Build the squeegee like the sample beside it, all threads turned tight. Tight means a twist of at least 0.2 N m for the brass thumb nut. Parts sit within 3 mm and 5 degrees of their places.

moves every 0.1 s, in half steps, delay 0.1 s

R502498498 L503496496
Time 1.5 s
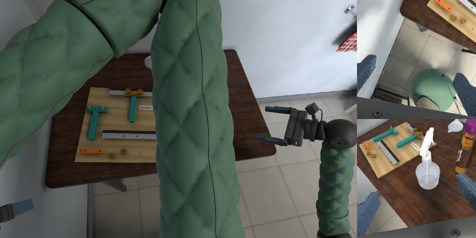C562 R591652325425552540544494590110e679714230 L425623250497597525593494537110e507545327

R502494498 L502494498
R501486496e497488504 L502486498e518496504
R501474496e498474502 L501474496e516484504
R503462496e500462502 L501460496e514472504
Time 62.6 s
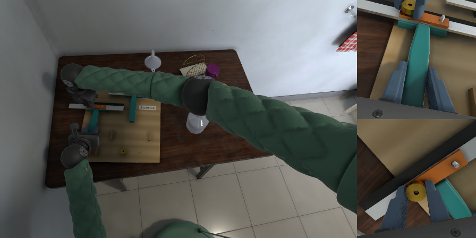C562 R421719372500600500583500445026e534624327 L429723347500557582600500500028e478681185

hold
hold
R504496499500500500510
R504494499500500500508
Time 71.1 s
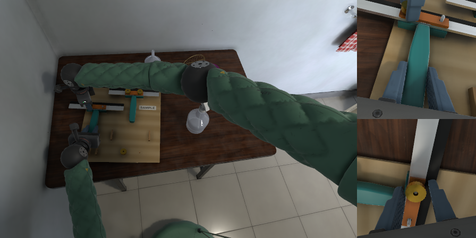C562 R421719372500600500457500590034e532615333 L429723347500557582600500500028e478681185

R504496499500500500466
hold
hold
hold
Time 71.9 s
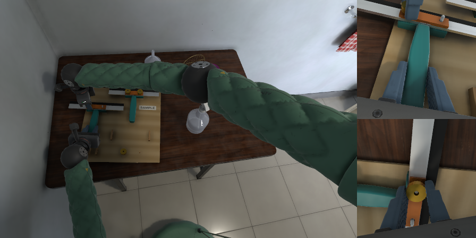C562 R421719372500600500484500599025e533615333 L429723347500557582600500500028e478681185

R502496498500602500500
R502496498500604500500
R502496498500606500500
R502496498500606500500
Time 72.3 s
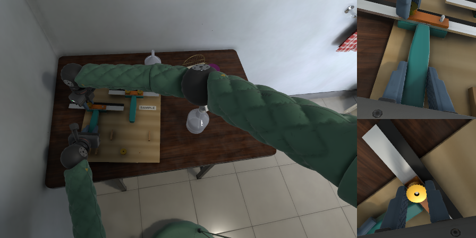C562 R421719372500600500556500583027e533617332 L429723346501557582600500499028e477681184

R502496498500608500500
R505496497500608500500
R505496497500608500500
R502496498500608500500e478514473
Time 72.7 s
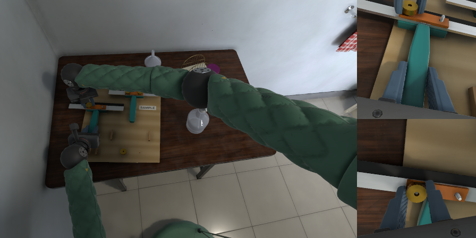C562 R421719372500600500598500518026e534619331 L429723346500558582600500500028e478681184

R502496498500606500500
R503496496500604500500
R502498498500600500500
R502498498500568500500
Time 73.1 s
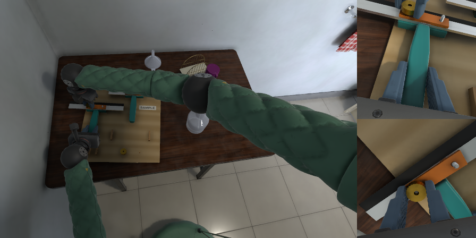C562 R421719372500600500584500446027e534622329 L429723347500558582600500500028e478681185

hold
hold
hold
R504496501500502500510
R504496501500502500508
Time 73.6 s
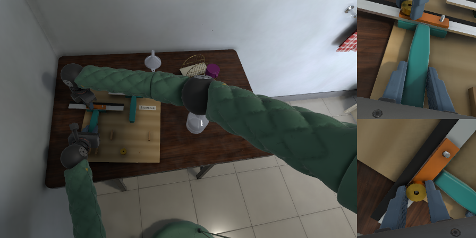C562 R421719372500600500577500436026e534623328 L429723347500558582600500500028e478681185

hold
hold
hold
hold
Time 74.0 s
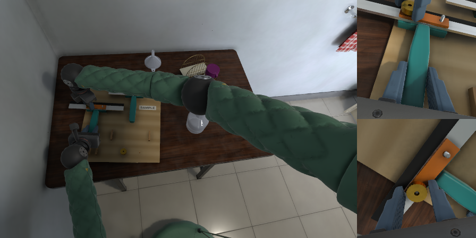C562 R421719372500600500576500435034e534623328 L429723347500557582600500500028e478681185

R502496498
hold
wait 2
R504466499
R510438497500496500500
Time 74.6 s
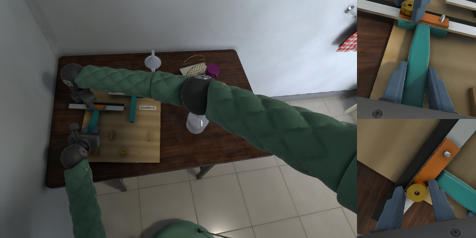C562 R421719372500600500576500435034e535622329 L429723347500557582600500500028e478681185

R545438498500480502500
R582460493500462500503
R607480487500448500500
R610488477500440500504
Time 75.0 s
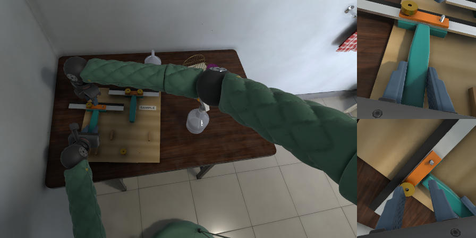C562 R432708371500600501587500451037e555622340 L429723347500557582600500500028e478681185

R612494465498436500500
R605494454498434500500
R595496441498432500500
R587496427498430500500 L500496498
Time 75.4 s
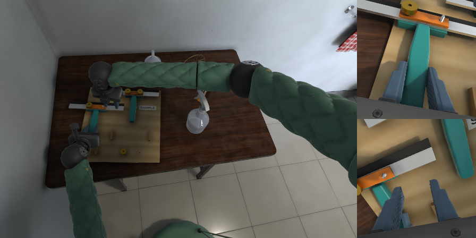C562 R455707363499600501600501496038e580621347 L429723347500558582600500500028e478681185

R575496414500424498503
R558500403500424498500
R537506392498422500500
R517512391498424500500
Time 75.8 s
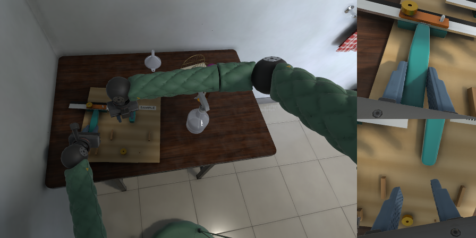C562 R470707345500600501587500549041e592619349 L429723347500558582600500500028e478681185

R495520392500426498500
R480526396500432498500
R475522418498450500500
R483514447498468500500
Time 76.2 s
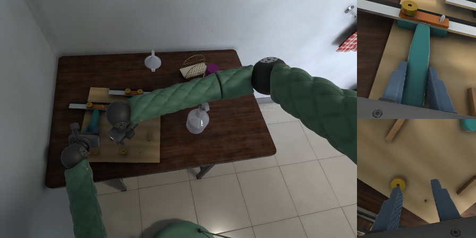C562 R468712323500600500551500586041e586621348 L429723347500558582600500500028e478681185

R491506475500484500500
hold
hold
hold
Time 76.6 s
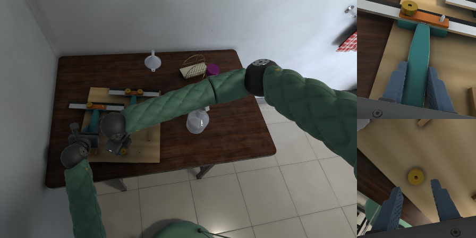C562 R466713319500600500542500591041e584621347 L429723347500558582600500500028e478681185

hold
R501498496
R499498496
hold
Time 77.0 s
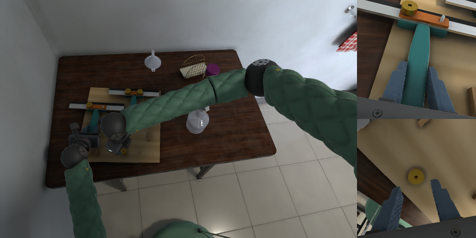C562 R466713319500600500542500591041e583621347 L429723347500558582600500500028e478681185

R498498498
hold
hold
R500516498
R500536498
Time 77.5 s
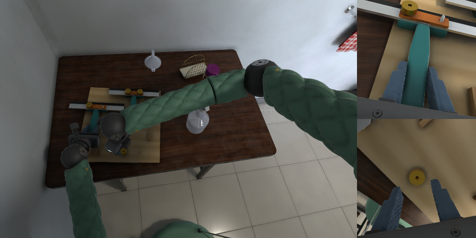C562 R466714319500600500543500590041e583622347 L429723347500558582600500500028e478681185

R500546498
R500546500
R502536500
R502522498
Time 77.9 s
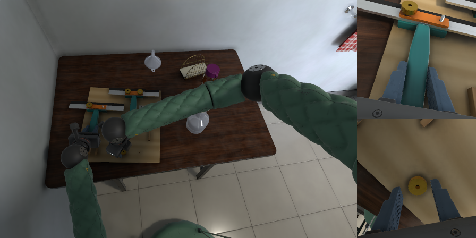C562 R466724319500600500543500591041e582626344 L429723347500558582600500500028e478681185

hold
hold
R500496500
hold
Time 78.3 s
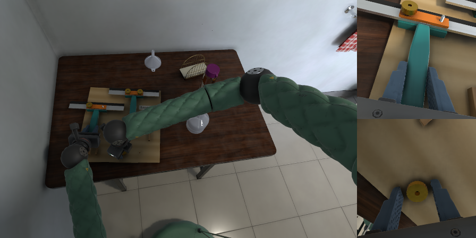C562 R466726319500600500543500591041e582627343 L429723347500558582600500500028e478681185

hold
hold
R500498498500500500460
hold
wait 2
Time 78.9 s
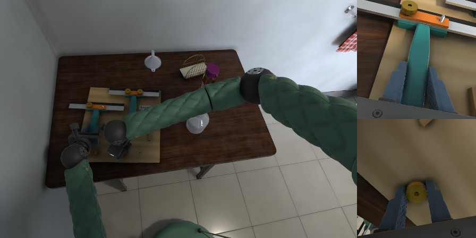C562 R466726319500600500543500590026e581627343 L429723347500558582600500500028e478681185

R502484502500496500500
R506460513500488500500
R515452538500470500500
R524464570500444500500
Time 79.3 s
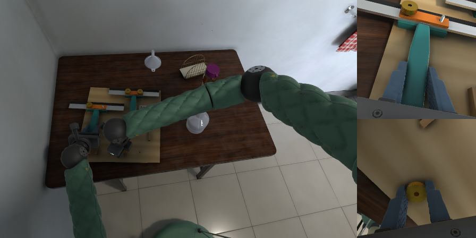C562 R466721321500600500536500593026e583622347 L429723347500558582600500500028e478681185

R527472597500424500500
R522476604500416500500
R508472602500412500500e491436533
R497472596500410500500e478442527
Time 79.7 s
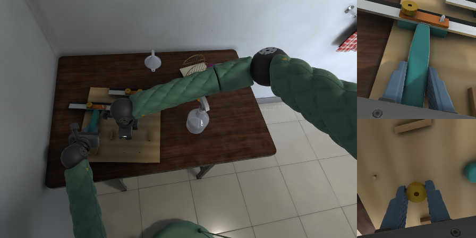C562 R471716341500600500482500598026e586609355 L429723347500558582600500500028e478681185

R483468595500406500500
R472470585500406500500
R461472577500406500500
R448478565502406500500
